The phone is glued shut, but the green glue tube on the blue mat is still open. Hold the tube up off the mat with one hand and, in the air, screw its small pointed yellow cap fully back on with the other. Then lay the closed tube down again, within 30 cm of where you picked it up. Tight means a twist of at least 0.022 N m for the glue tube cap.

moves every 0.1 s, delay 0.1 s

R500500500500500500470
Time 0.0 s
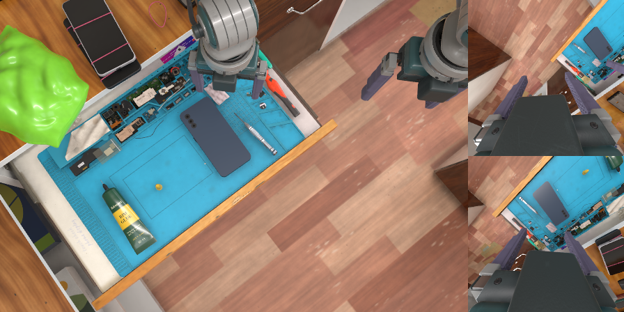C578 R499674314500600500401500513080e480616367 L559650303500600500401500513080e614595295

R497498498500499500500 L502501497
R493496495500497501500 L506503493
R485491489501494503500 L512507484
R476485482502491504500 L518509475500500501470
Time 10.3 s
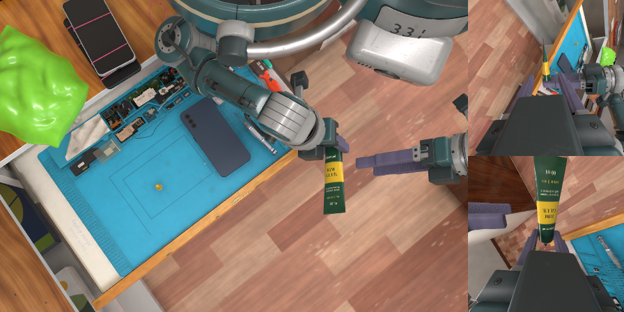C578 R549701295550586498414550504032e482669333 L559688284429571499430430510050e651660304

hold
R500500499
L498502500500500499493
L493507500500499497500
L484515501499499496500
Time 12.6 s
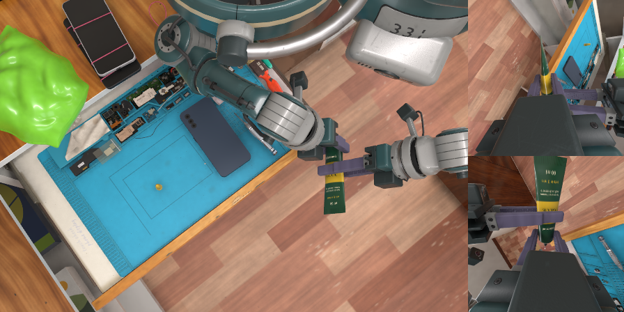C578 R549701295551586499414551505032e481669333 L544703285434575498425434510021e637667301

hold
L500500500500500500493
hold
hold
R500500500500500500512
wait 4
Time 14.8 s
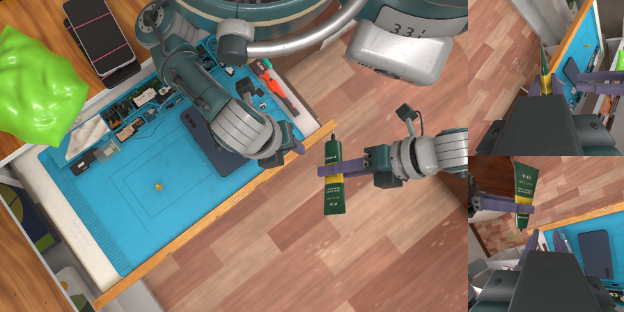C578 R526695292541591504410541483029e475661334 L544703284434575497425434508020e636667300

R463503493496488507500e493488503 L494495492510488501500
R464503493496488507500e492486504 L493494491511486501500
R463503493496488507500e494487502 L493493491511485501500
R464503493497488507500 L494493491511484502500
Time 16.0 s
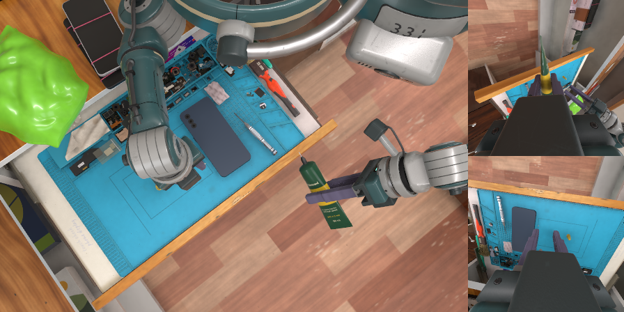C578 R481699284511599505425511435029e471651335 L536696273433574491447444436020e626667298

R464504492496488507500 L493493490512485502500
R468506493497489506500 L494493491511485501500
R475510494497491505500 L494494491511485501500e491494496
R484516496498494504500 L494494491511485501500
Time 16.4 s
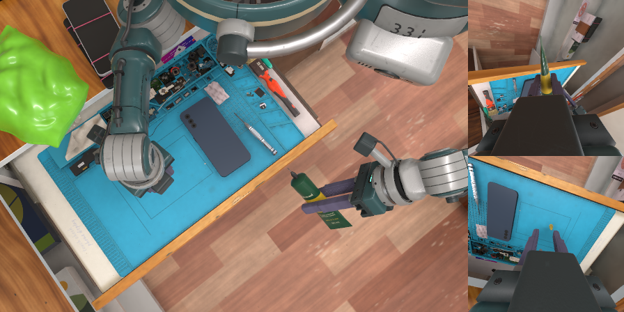C578 R467701281503600502436503423029e471650335 L533693270434574490464456418020e622666298

R492518498 L495495492509487501500
R498515499 L496496495506491501500
R500509500 L498498497503495501500
hold
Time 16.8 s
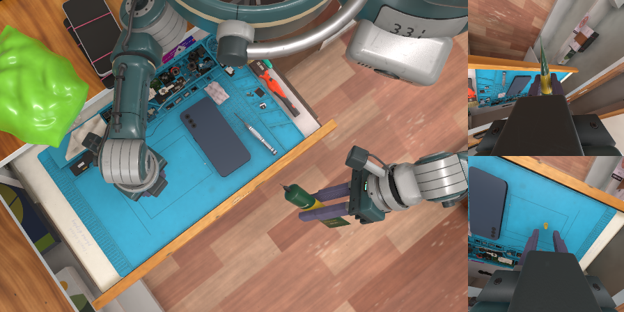C578 R465707280500600501439500421029e471652335 L531692267435575488478466409020e618664297

R500501500
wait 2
R500506500500500500494
R500513500
R500522500
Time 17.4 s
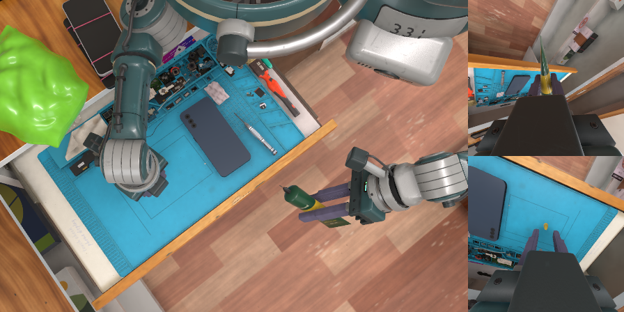C578 R464708280500600500439500421029e471652335 L531692267435575487479466408020e618664297

R500526499500500500494
R500522500500500500496
R500513500
hold
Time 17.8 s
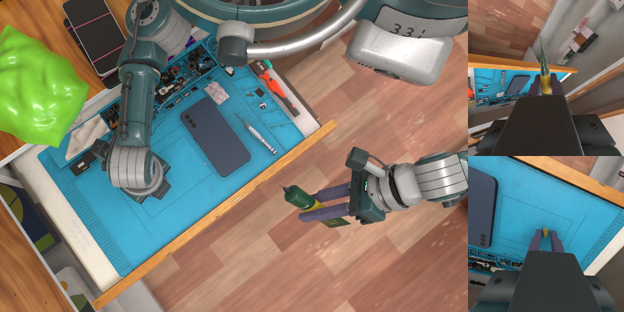C578 R465717280500600501439501421019e473656335 L531692267435575487479466408020e618664297

hold
hold
R500500500500500500494 L500500500501500500500
hold
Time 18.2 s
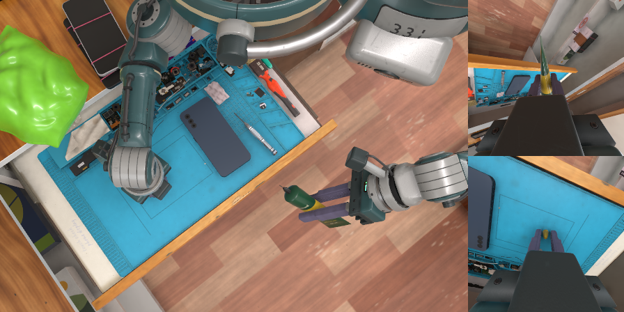C578 R464718280500600500439500421019e473656335 L531692267435575487479466408020e618664297

R500500500500500500496
hold
R500500500500500500497
hold
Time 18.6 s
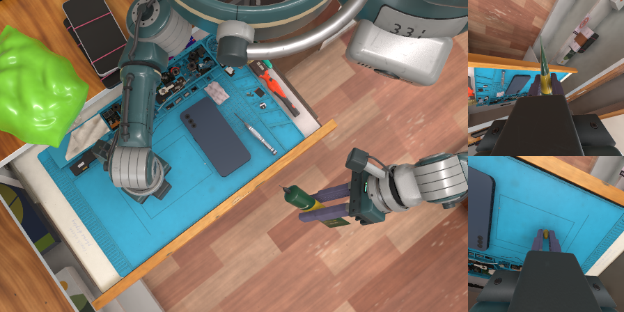C578 R464719280500600500439500421011e473656335 L531692267435575488479467408020e618664296

R500500500500500500497
R500500500500500500497
R500500500500500500497
R500500500500500500497
R500500500500500500497
R500499500500500500497
R500494500500500500497
R500487499499500500497
R501476499499499500497
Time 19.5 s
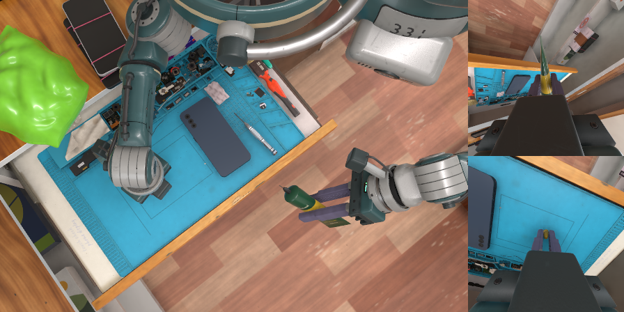C578 R465717280500600500439500421011e473656335 L531692267435575488479467408020e618664297

R502469499498497500497
R506470500496493499497
R510476500494489498497
R513483499492486498504
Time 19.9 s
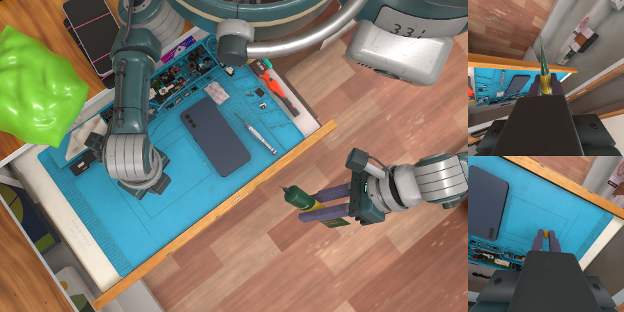C578 R466706280501600496444497417011e470652337 L531692267435575488479467408020e618664296

R514486498490484498500
R515487498489483498500e490491521
R515488499489483497500e491491519
R515488499489483497500
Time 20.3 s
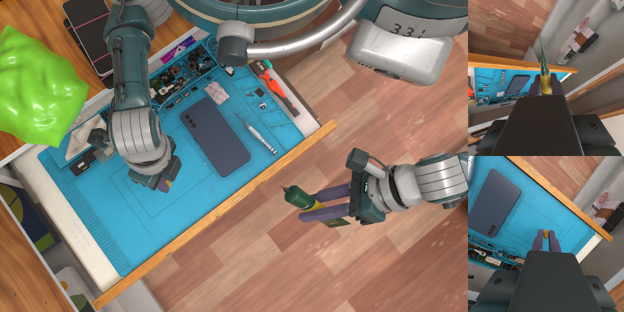C578 R472700279505598482464485408011e467650344 L531692267435575488479467408020e618664297

R516488499489483497500
R516487498489483498500
R516487498490483498500
R516487499490483497500
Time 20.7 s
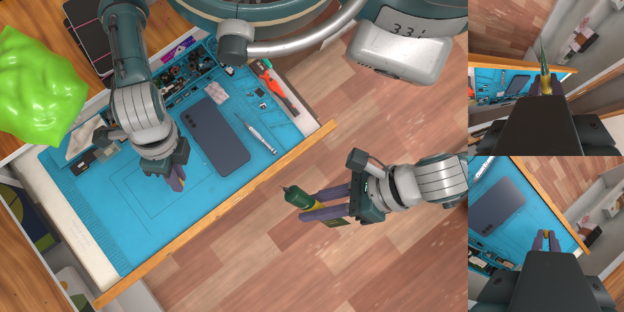C578 R478695279514594470486471405011e464647351 L531692267435575488479467408020e618664296

R516487499489484497500
R516486500489483498500
R516487500489483498500
R516486499489483497500
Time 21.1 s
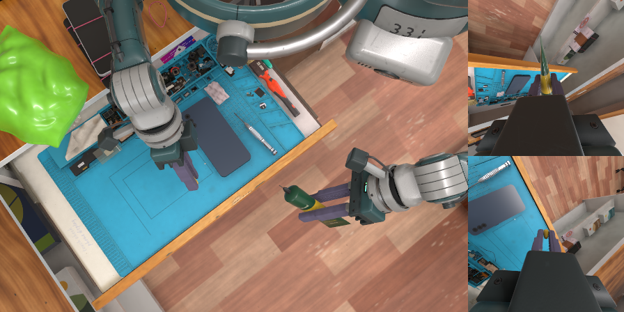C578 R485689278525589461507458410011e463645356 L531692267435575488479467408020e618664296

R517487500489483497500
R517486500489483498500
R516487500489483498500
R516487500490483498500
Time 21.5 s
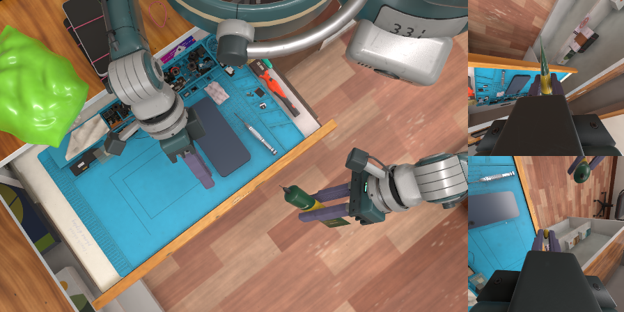C578 R492684278537581455526444421011e462642360 L531692267435575488479467408020e618664296

R516487501490484498500
R516486501489483498500
R516486501489483497500
R517486501489483497500
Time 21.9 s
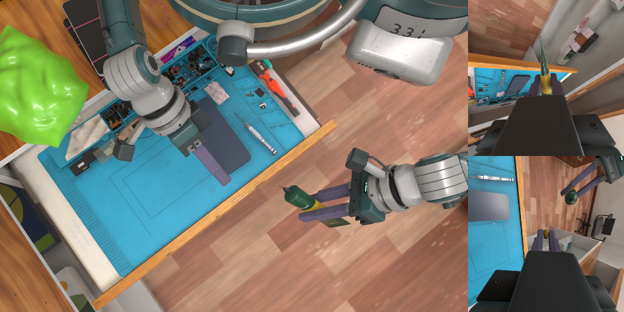C578 R498678279550573454541433439011e462641361 L531692267435575488479467408020e618664297

R517486501489483498500
R517487502489483498500
R516487502489483498500
R516489501490484498500
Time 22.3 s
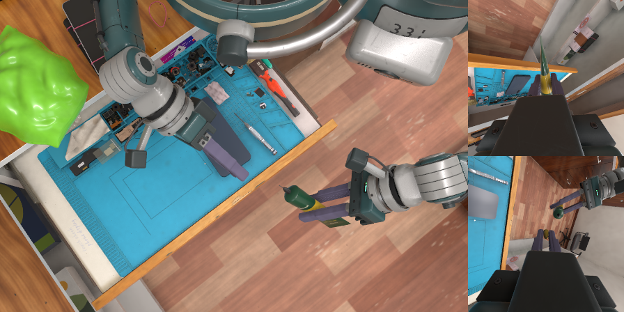C578 R505673279563564457551423461011e462642360 L531692267435575488479467408020e618664297

R518491500491486498500
R521499496493490498500
R521506493496494499500
R517510493
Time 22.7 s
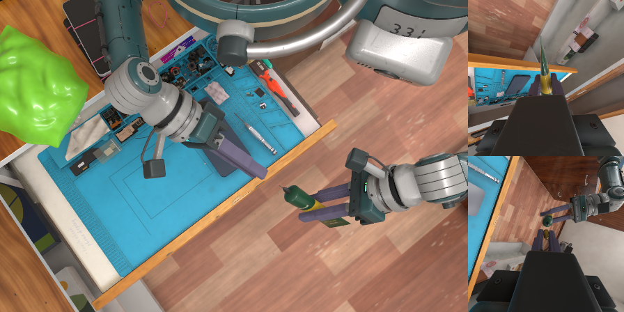C578 R513671279572558461554419479011e463646357 L531692267435575488479467408020e618664297

R511508495499499500500
R505504497
hold
R500500500
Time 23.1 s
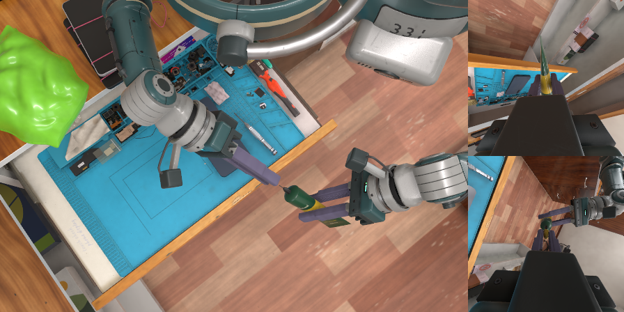C578 R517673277573557462555418481011e464649353 L531692267435575488479467408020e618664297

hold
hold
R500500499
R502501498501500500500
R503503498
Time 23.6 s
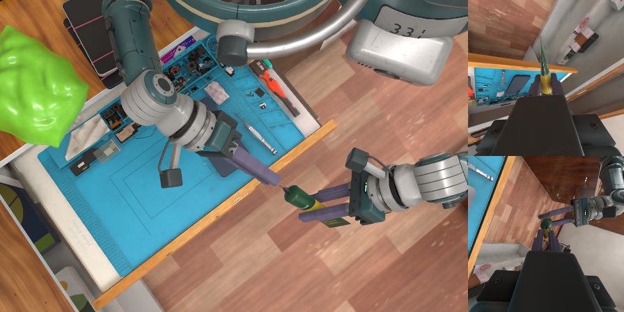C578 R517673277572557462555418481011e464649353 L531692267435575488479467408020e618664296

R504503498
R504503497500500501500
R505503497
R505503498
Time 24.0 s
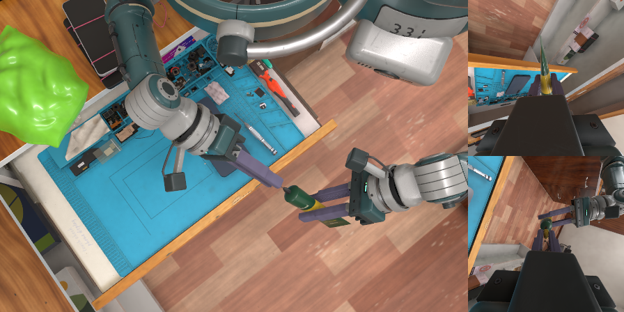C578 R518674276572558463555419481011e465650352 L531692267435575488479467408020e618664297

R504504498
R504504498
R504504497
R505503497
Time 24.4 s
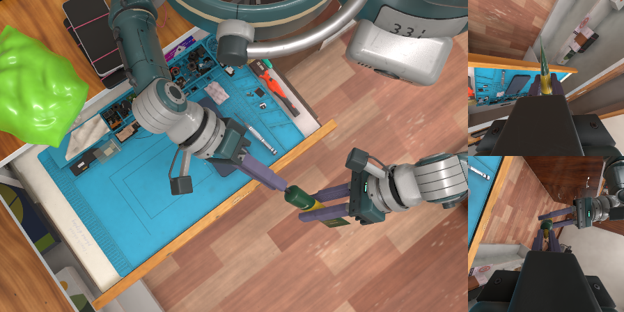C578 R520676275572559463556419480011e465651351 L531692267435575488479467408020e618664297

R504503498
R503502499
R502502499
hold
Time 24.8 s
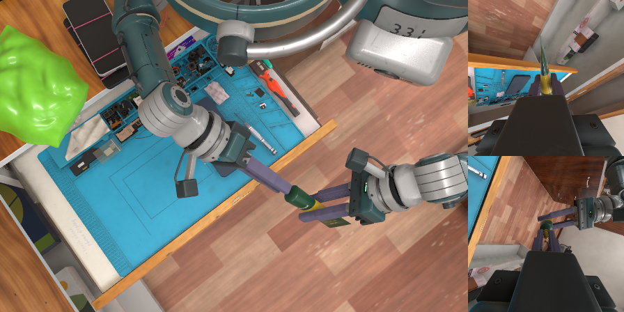C578 R522677274572558462556419481011e466652350 L531692267435575488479467408020e618664297

R501501499
hold
hold
R500501500517513491500
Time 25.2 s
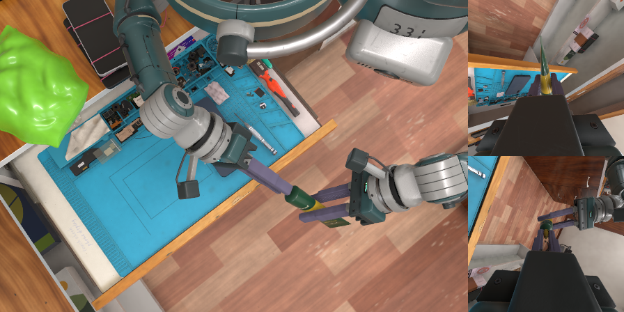C578 R522677274572558462555419481010e466653349 L531692267435575488479467408020e618664297

R500501500534527483500e498493501
R500501500543534478500
R500501501543534479500
R500501501543535479500
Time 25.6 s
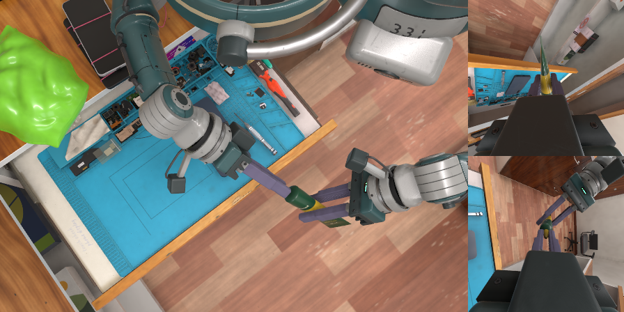C578 R522678274573558463521430432010e465651349 L531692267435575488479467408020e618664297

R501501501543535479500
R501501500543535478500
R501501500543535478500
R501500500544535478500
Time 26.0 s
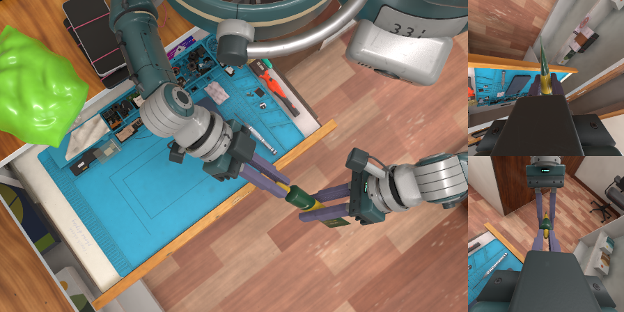C578 R522678274572558462466483408010e465649350 L531692267435575488478466408020e618664297

R501500501544535478500
R501500500543534478500 L500499500500500500500
R501501500543535478500
R501500500544535478500e499494500
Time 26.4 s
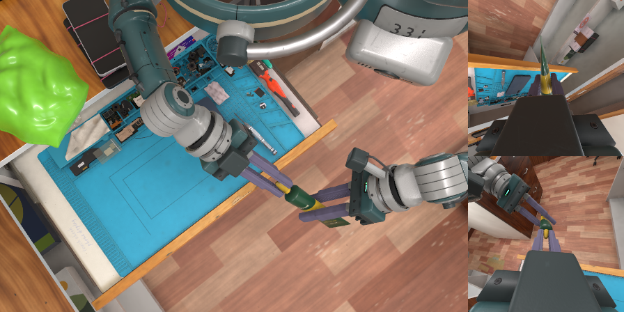C578 R522678274572558463432548444010e465648350 L531692267435575488478466408020e618664297

R501500500544535478500
R501500500543535478500
R501501500543535478500 L499500500
R501500500543535477500
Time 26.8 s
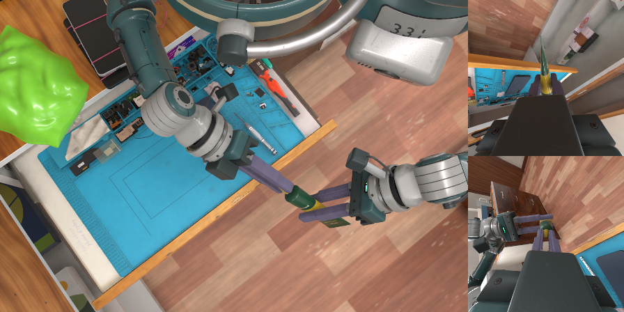C578 R522677274572558462444581518010e464646350 L531692267435575488478466408020e618664297

R501500499543535477500
R501500499543534478500
R501500499544534478500
R501500499544535478500
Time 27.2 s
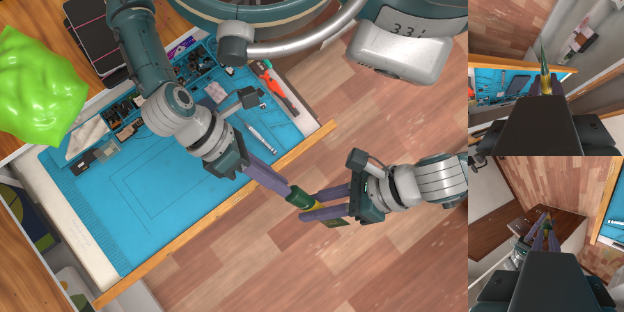C578 R522677274572558463492561579010e464645350 L531692267435575488478466408020e618664297

R500500499543535478500
R500501499543535478500
R500501499541533479510
R501501499527522486509
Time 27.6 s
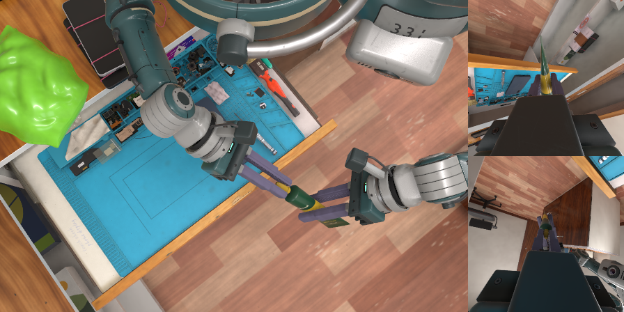C578 R522677274572558463545501589010e464644350 L531692267435575488479467408020e618664297

hold
hold
R500500500
hold
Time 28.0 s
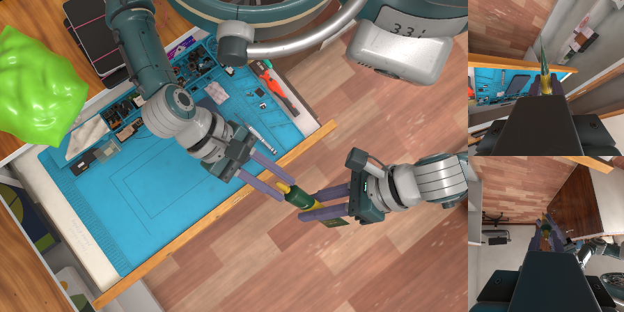C578 R523678274572558462556482581019e464644350 L531692267435575488478466408020e618664297

R499499500498498502500
R500500500484487508500e500498499
R500500500469475516500
R500500501460468520500
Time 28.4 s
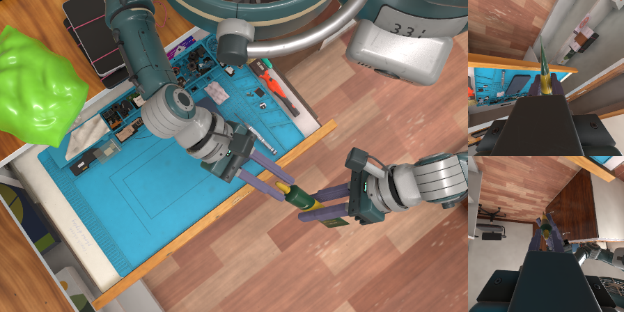C578 R523678274572558463547498588019e464644349 L531692267435575488478466408020e618664297

R500500501458466521500
R500500501459466521500
R500500500459467521500
R500500500459467521500
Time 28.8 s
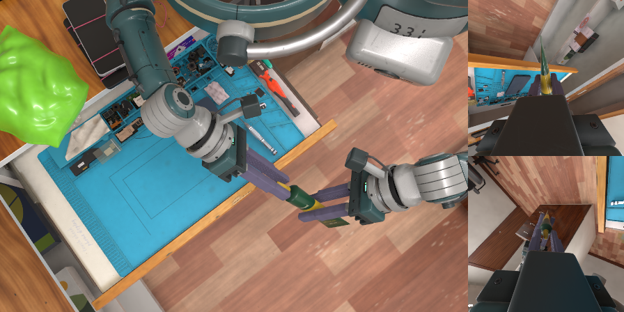C578 R523677274572558463497557582019e464645350 L531692267435575488478466408020e618664297

R500501500458467521500
R500501500458466521500
R500500500458466521500
R500500500459467521500e500500500
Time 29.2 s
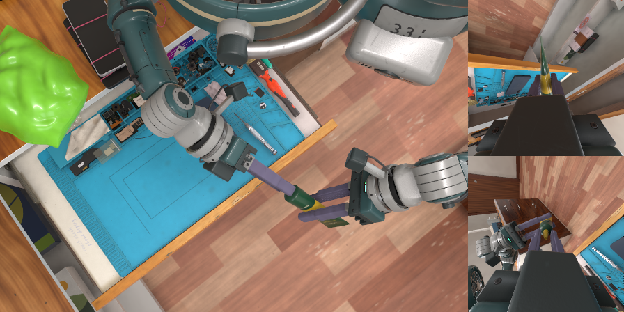C578 R523678274573558463448582526019e464646350 L531692267435575488478466408020e618664297

R500501500458467522500
R499500500459467521500
R499501500459467521500
R500500500458467521500
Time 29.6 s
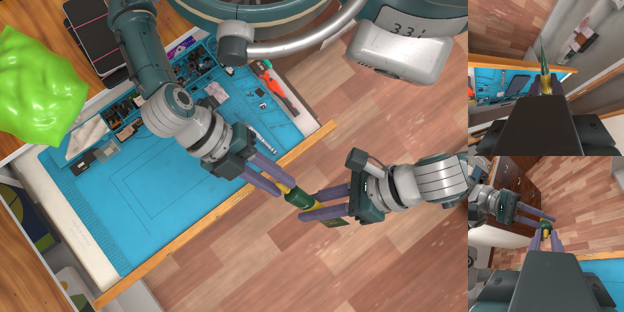C578 R522678274572558463431556454019e464647350 L531692267435575488478466408020e618664297

R500500500458466522500
R500500500458466522500
R499501499459467521500
R500501499458467521500e500501500
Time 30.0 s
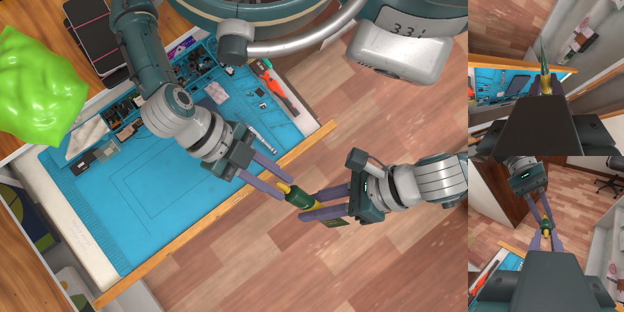C578 R522678274572558463456497410019e465649350 L531692267435575488478466408020e618664297

R500500499458466521500
R500499499458466521500
R499499499462469520500
R500500500475480513500
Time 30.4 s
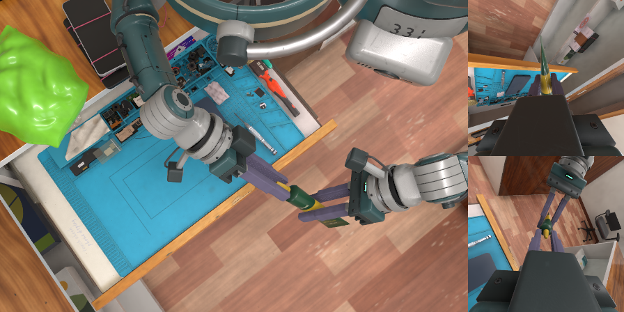C578 R522678274572558463508440421019e465650349 L531692267435575488478466408020e618664296

hold
R500500500498499501500
R500500500
hold
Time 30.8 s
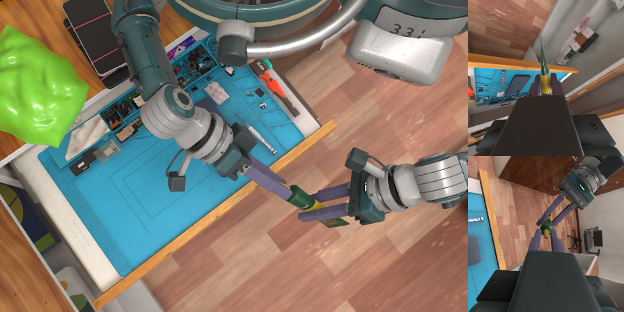C578 R522678274572559463523429433019e465651349 L531692267435575488478466408020e618664296

hold
R500500500484487508500
R500500499468474516500
R500499499459467520500
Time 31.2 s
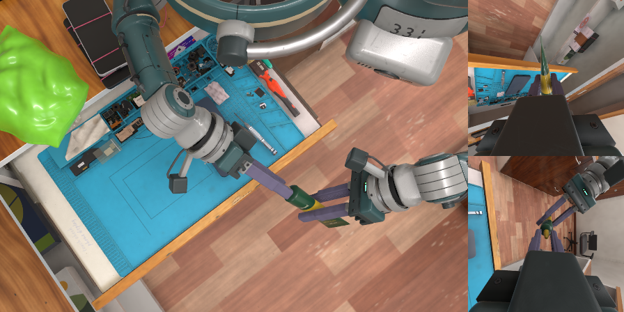C578 R522678274572558463535423446019e465651349 L531692267435575488478466408020e618664296

R500500500461468520500
R500500500474479513500
hold
R500499500498499501500
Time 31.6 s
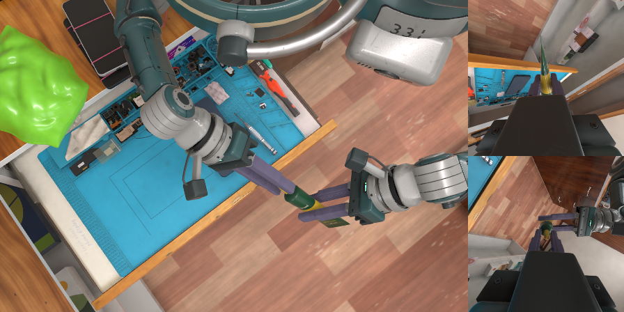C578 R522678274572558463563422500019e466653349 L531692267435575488478466408020e618664296

hold
R500500500
R500500500500500500494
hold
R500500500
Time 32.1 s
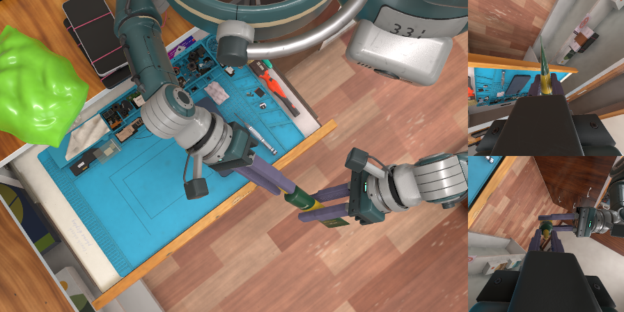C578 R522678274572558462563422500019e466653349 L531692267435575488478466408020e618664296

hold
R500500500500500500496
R500500500
R500500500500500500497
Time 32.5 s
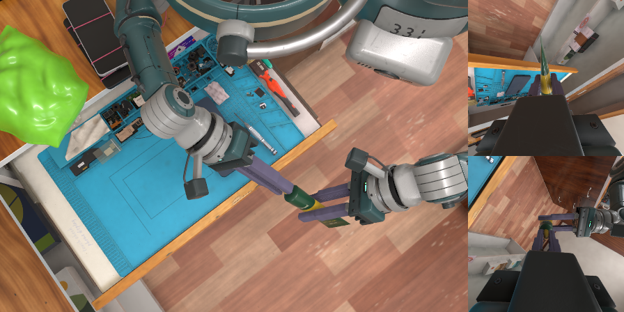C578 R522678274572558462563422500011e466653349 L531692267435575488478466408020e618664296

hold
R500500500509507495500
R500501500526520487500e499494499
R499501500538530481500
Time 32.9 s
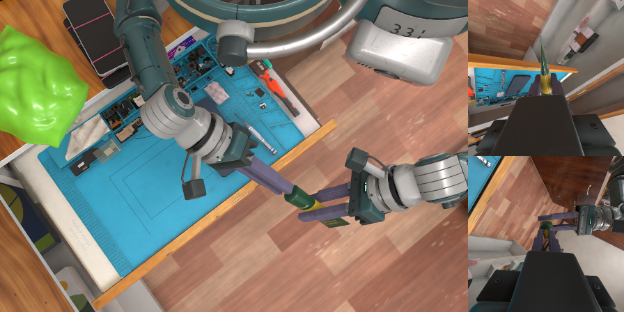C578 R522678274572558463559420490010e466653349 L531692267435575488478466408020e618664296

R499501500543535479500
R500501500543535478500
R500500501544535478500
R500500501538530481500
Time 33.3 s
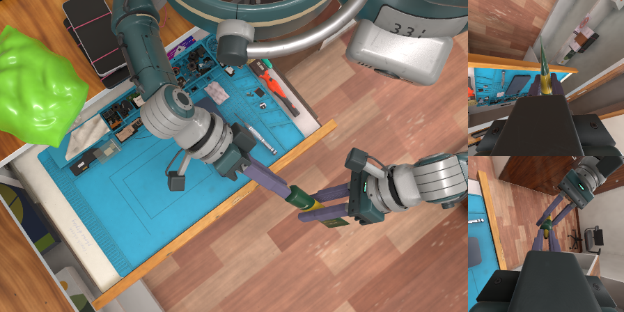C578 R522678274572558463514435426010e465651349 L531692267435575488478466408020e618664297

R500500500526521487500
R500501500518514491500
R500501500515512493500
R500500500514511493500
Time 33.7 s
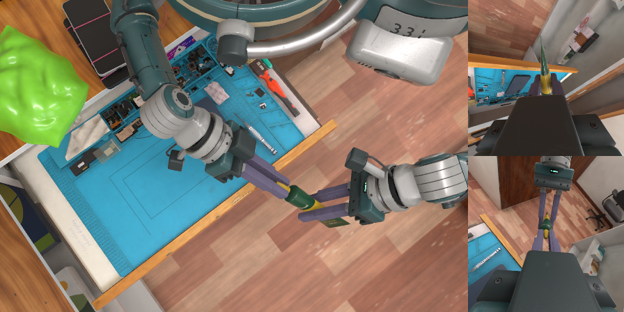C578 R522678274573558463480466408010e465650350 L531692267435575488478467408020e618664297

R500500501514511493500
R500500501520516490500
R500500501531525485500
R501500500540531481500
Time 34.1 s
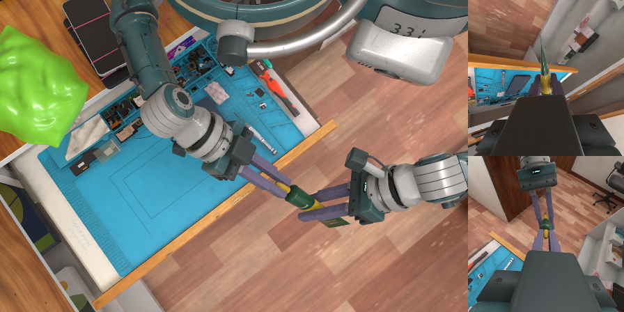C578 R522678274572558462458493409010e465649350 L531692267435575488478466408020e618664297

R501500500543534478500
R501500500544535478500
R500500501543534478500e499493499
R500500501543534478500
